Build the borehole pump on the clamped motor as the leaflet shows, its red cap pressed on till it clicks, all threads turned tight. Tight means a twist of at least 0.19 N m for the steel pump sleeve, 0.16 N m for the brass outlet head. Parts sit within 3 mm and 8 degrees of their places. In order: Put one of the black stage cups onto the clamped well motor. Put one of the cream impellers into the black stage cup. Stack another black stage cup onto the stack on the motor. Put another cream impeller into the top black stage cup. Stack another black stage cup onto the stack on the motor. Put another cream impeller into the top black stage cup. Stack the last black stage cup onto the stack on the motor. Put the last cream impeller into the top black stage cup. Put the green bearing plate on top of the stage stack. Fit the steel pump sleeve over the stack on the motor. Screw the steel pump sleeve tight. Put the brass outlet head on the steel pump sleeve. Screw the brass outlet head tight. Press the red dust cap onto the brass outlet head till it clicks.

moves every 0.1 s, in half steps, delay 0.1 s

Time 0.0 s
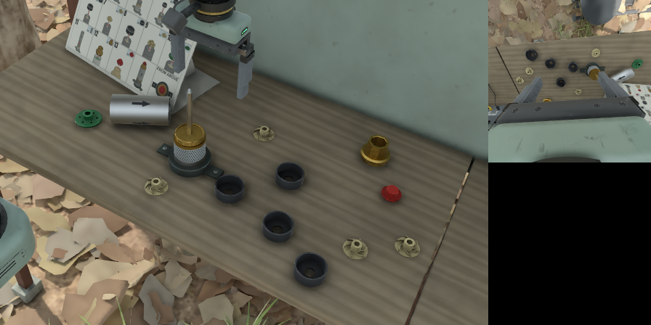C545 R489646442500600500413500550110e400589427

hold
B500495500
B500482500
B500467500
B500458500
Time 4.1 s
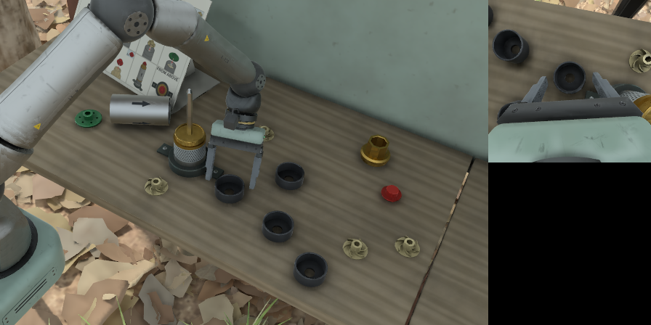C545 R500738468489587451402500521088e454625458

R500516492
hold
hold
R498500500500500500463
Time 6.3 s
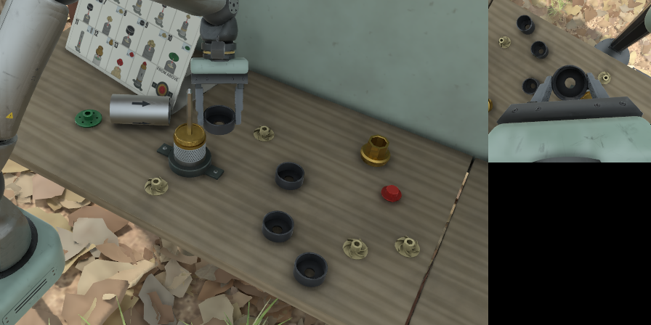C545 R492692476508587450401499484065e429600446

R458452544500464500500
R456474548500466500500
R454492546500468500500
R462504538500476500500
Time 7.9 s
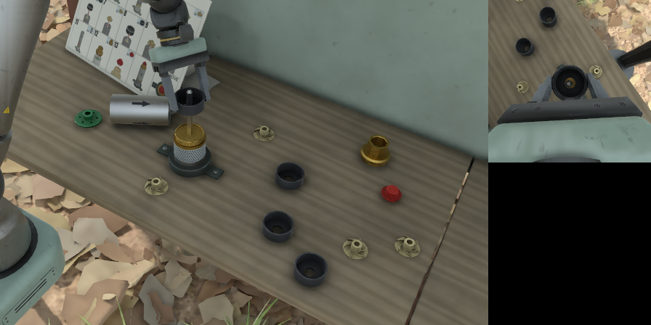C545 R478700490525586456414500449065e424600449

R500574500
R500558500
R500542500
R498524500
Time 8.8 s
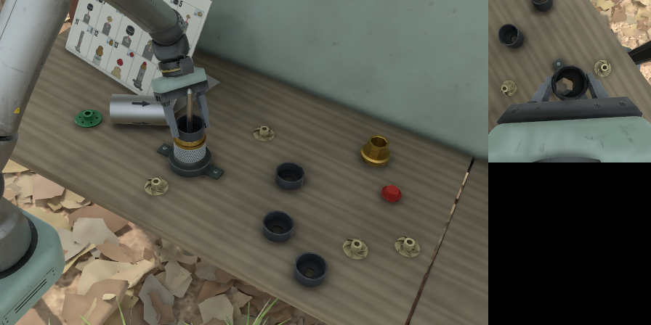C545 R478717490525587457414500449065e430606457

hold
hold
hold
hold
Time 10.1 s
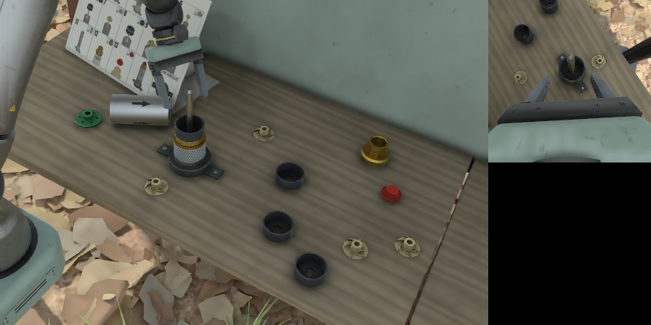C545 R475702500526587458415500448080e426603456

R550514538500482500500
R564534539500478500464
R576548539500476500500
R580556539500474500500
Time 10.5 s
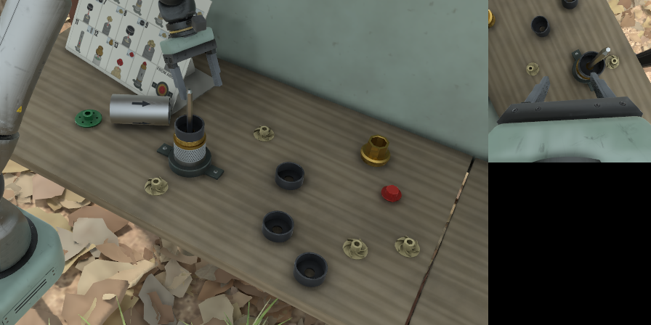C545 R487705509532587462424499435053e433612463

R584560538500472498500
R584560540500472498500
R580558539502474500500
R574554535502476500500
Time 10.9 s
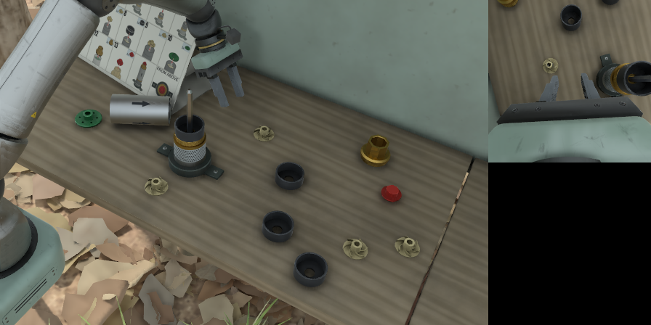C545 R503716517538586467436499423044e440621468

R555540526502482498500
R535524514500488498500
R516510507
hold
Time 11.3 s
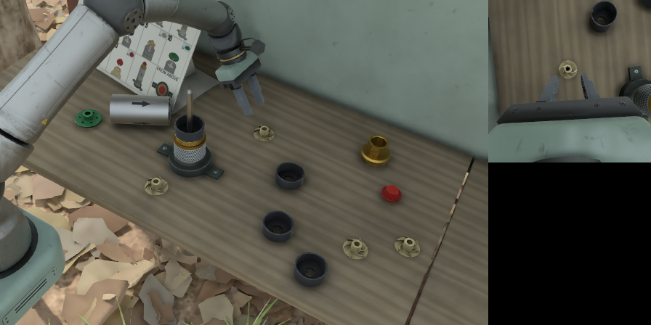C545 R515725522542587473447499415044e447631471

hold
hold
hold
R506512496
R512528491
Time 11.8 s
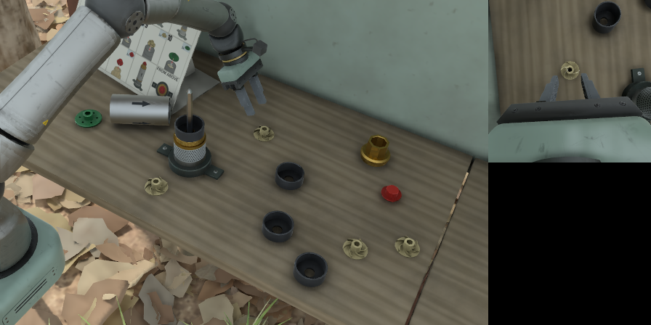C545 R516725523543586473448500415044e447632471

R523548487
R529560483502500500500
R525554483
R518534489
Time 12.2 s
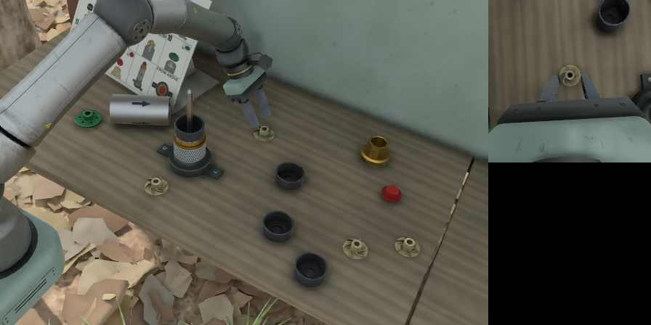C545 R520735520543587474448500415044e451637472

R508514498
hold
R500500500
hold
R500500500500500500460
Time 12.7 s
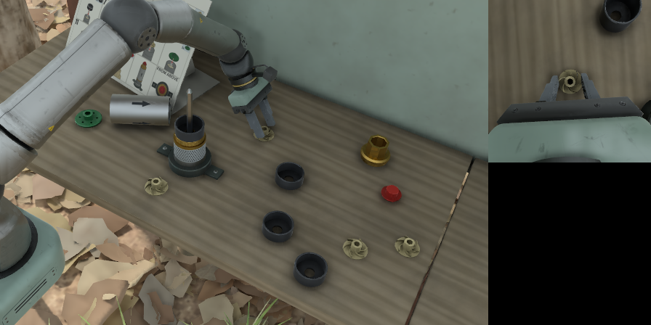C545 R523740518543587474448500415044e452640472

R500500500500500500460
R500500500500500500461
hold
hold
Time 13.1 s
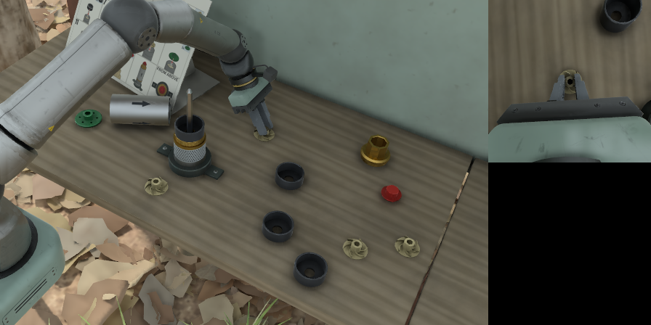C545 R523740518543587474448500415018e453640472

hold
R498490500
R498478498
R490456494500504500500e495472484
R481436489500508500500
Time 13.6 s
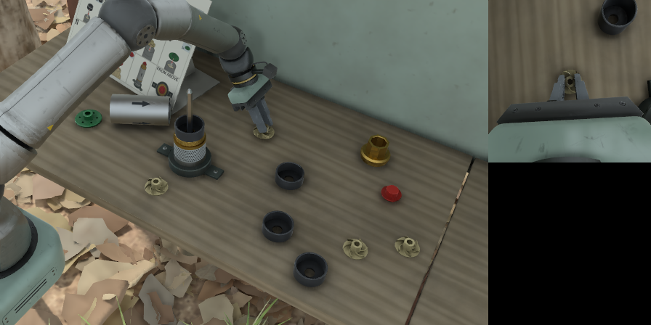C545 R522736518543587474447500415018e452638472

R469422479500512500500
R457416474500516500500
R449412470498520502500
R446410466498520502500
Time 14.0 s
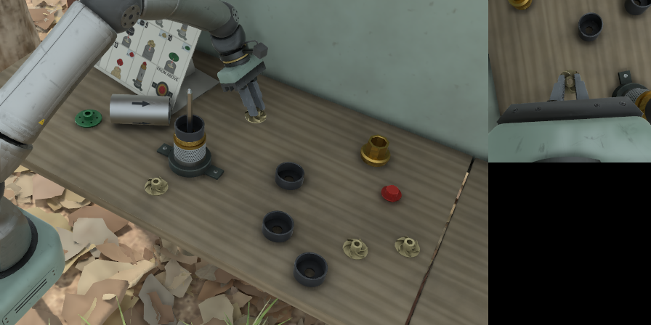C545 R514719513540587470439501421018e447626467

R444412466500520500500
R442412466500522500500
R442412466498522502500
R444416466498520502500
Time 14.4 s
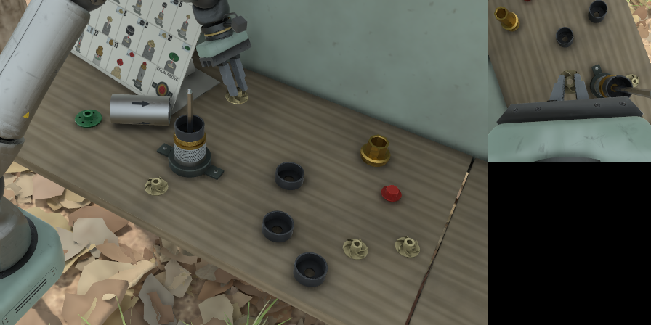C545 R502699506535587464427501431018e438612459

R440428463500520500500
R434442459500522500500
R430462455500520500500
R430478455500518502500
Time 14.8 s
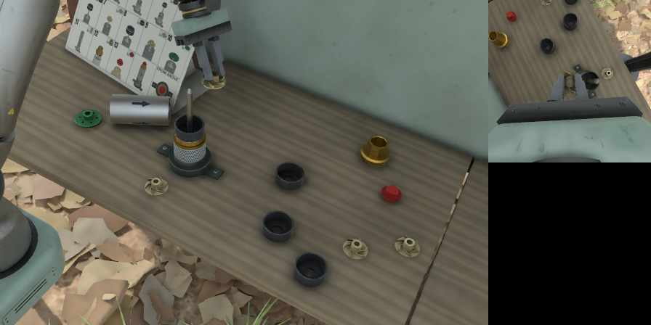C545 R488685498529587460418501443018e428602451

R444492464498514502500
R465500478498510500500
R483502489
hold
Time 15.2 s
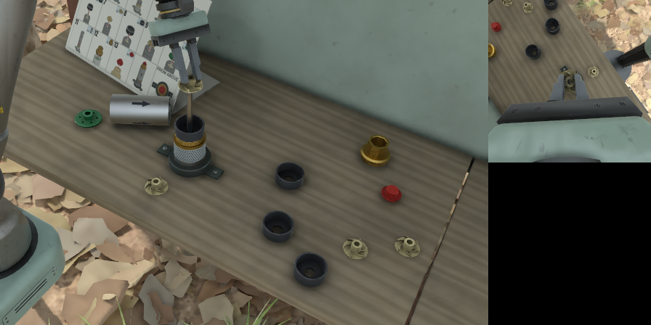C545 R478683491525587457413501451018e420596445

hold
hold
hold
R500504500
R500510500
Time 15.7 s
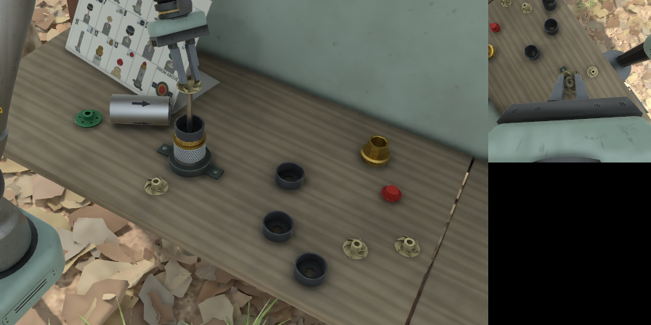C545 R478683491525587457413501451018e420596445

R500516500
R500524502
R500536502
R500546500
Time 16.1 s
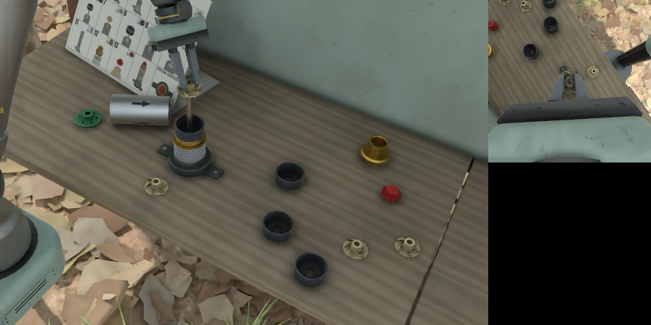C545 R478686491525587457413501451018e421597446

R500562500
R500582500
R500588500
R500588500
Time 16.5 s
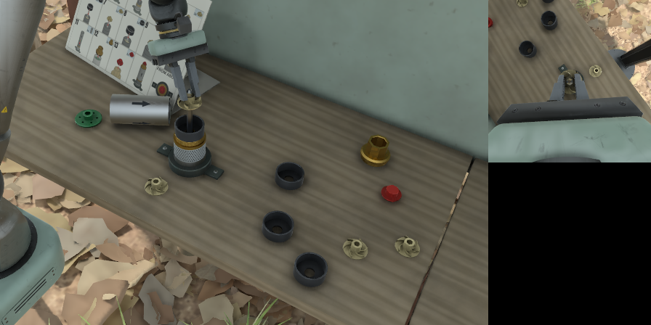C545 R478696491526586456413501451018e424599450

R500584500
R500580500e529524521
R500568500
R500554500
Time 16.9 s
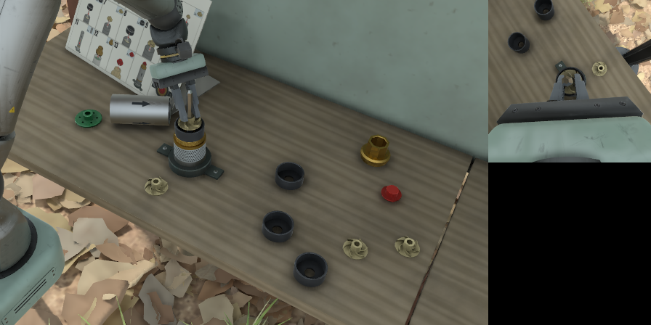C545 R478712491526586456413501451018e429605456

R500540500
R500530500502500502500
hold
hold
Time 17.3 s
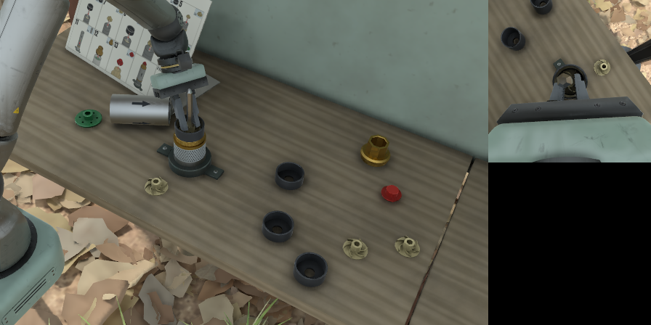C545 R478715491526586456413501451018e430606457

R500522500
R500518500
R500512498
R500508498
R500504498
R500502500
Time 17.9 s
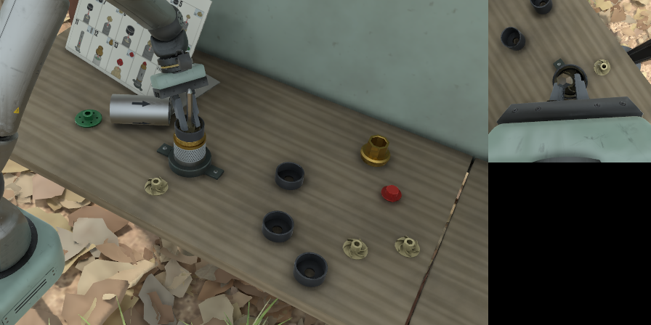C545 R478715491526586456413501451018e430606456

R500500500
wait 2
R500500498502500502510
R500500498502500502506
R500500500
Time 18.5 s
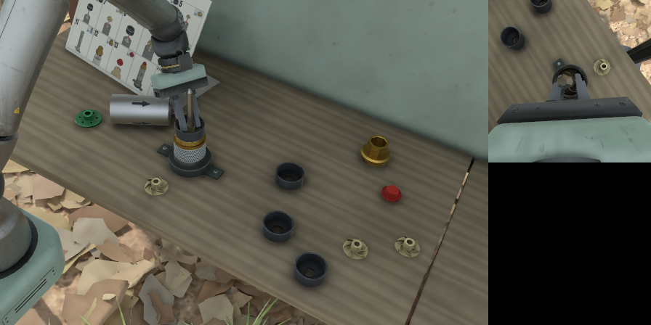C545 R478715491525587457413501451028e430605456

R500500502500500500500
hold
hold
R498492502
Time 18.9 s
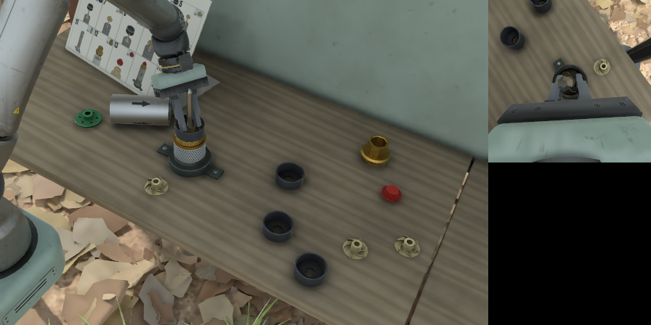C545 R478715491525587457413501451024e430605456

R498480502
R508462498
R521452487500502500500
R541448470
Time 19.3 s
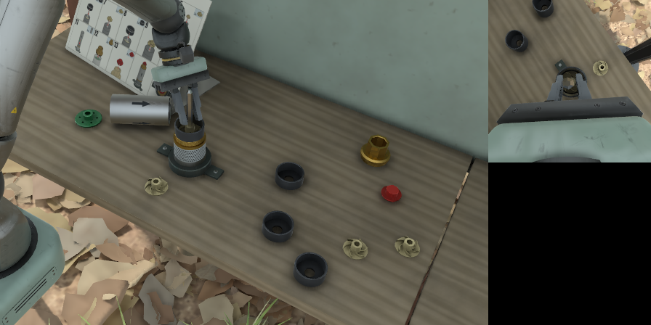C545 R480708490525587457413501452024e428603453

R556452453498504500540
R575456441500504498540
R581470432500504502540
R573490437500504500522
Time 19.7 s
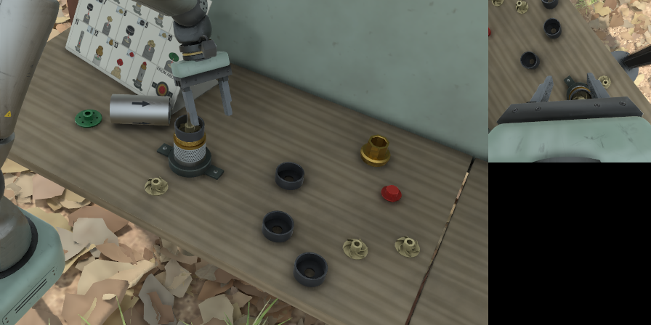C545 R492699480524587456411501454080e429600447

R571508439500504500500
R569530439498504500500
R567546441498504500500
R566562445500504500500
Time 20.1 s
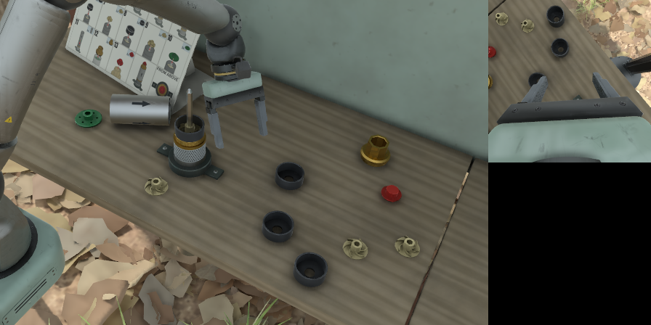C545 R507703466522587455410500457088e435602443

R564570443500504500500
R560574445500504500500
R552574450500504500500
R534560460
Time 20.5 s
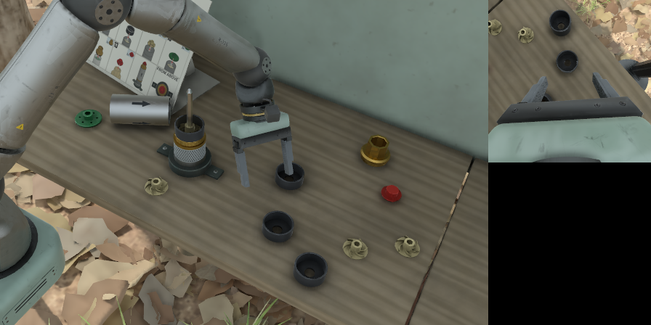C545 R521718454520587454409499460088e447610444

R519542475500502498500
R505522488
hold
hold
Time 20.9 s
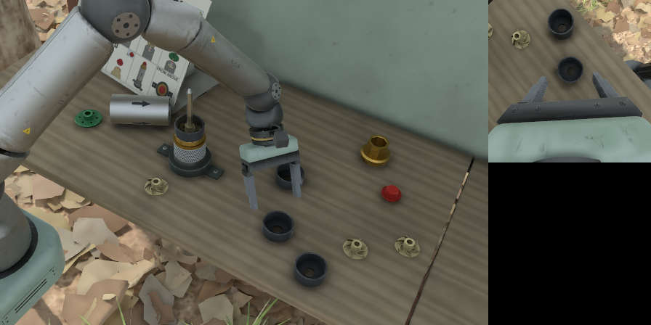C545 R524726449519586454408500461088e453616444

hold
hold
hold
R504512494
R507528486
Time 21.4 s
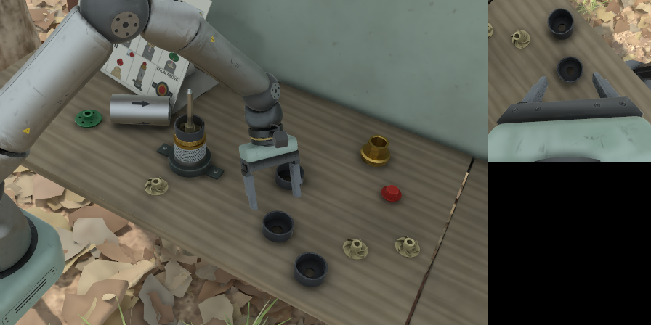C545 R525727448520587454408500461088e454616444

R511546473
R513558467
R513552471
R507536482
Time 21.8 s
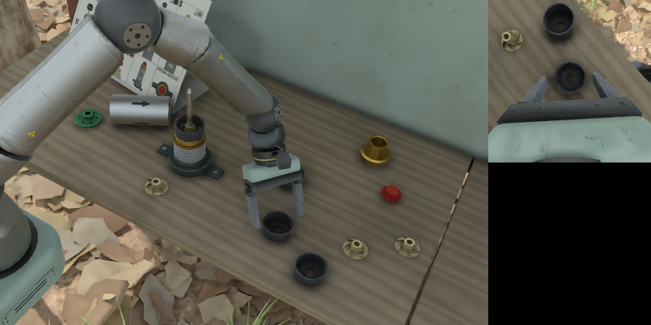C545 R527738442519586454408500461088e459622444

R504516492
hold
hold
hold
R500500500500500500463
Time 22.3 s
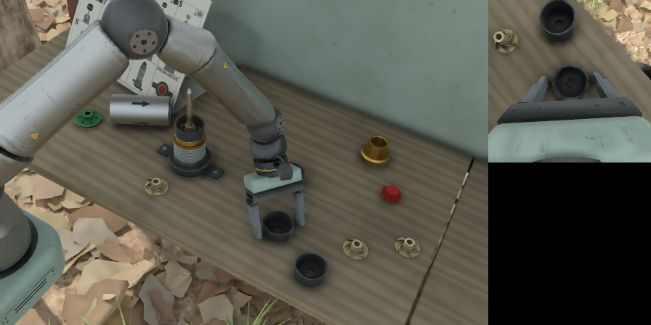C545 R528740441520587454408500461088e460623445

hold
hold
hold
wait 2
R500490502
